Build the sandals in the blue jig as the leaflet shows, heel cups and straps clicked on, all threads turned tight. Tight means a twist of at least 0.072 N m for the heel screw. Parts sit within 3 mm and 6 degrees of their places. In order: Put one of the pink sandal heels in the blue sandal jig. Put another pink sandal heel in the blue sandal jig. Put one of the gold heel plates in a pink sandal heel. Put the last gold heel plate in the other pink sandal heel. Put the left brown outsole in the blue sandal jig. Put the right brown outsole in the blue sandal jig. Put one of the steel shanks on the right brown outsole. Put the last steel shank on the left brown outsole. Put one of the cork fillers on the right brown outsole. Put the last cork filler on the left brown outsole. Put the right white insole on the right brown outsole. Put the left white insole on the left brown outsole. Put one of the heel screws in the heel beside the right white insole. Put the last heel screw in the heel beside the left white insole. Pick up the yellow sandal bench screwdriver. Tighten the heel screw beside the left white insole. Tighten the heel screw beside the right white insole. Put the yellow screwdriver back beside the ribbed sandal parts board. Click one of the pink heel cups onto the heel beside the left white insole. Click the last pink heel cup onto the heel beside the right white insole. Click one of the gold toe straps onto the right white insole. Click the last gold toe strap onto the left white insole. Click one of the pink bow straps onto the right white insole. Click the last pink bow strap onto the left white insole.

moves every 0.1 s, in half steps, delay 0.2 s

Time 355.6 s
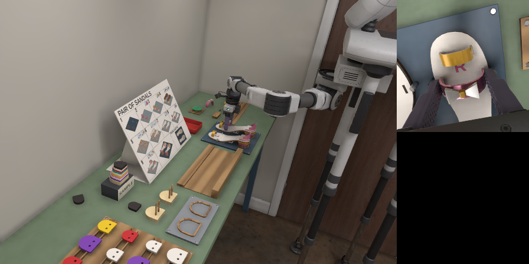C528 R561686617499600500538500592064e590615532

R500488500
R500472500
R498448499e504470499
R496426507e503458505
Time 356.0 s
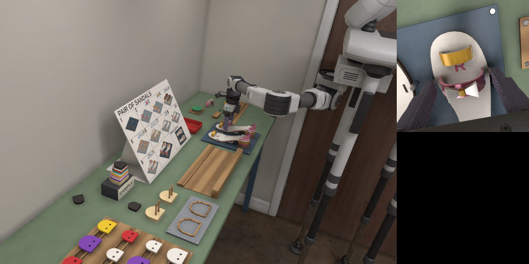C528 R561685617499600500538500592072e590615532

R489428538500502500500e481466534
R479446571500508500500e463474562
R474472594500510500500
R471490604500510500500
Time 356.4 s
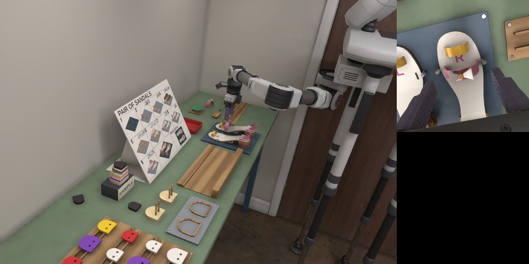C528 R560672620499600500539500592072e590608535

R472500608500512500500
R470502608500512500500e461502603
R470502606500512500500
R470500606501512502500
